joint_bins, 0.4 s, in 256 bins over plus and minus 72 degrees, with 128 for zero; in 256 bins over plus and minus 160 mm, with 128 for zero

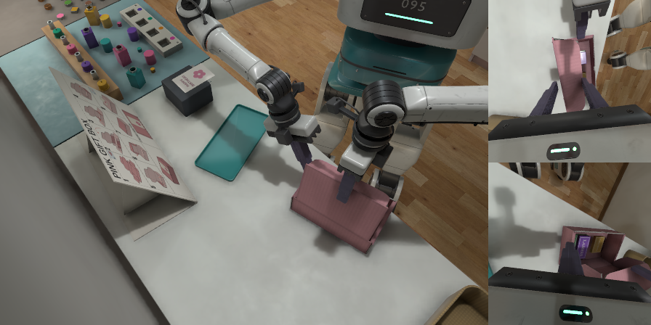R joints 69 56 -83 121 -100 61 -104, 398 -116 76, 10 43 -90, 20 88 44, 0. L joints 99 10 -95 82 -82 86 -31, 474 -7 178, 3 -1 -100, -97 23 -3, 61. Torso joints 352. Base. Camera 932 -30 910, -49 -25 -84, -39 92 -5

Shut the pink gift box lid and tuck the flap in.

128 128 128 128 128 128 128 1 128 136 123 156 113 117 149 113 128 128 128 128
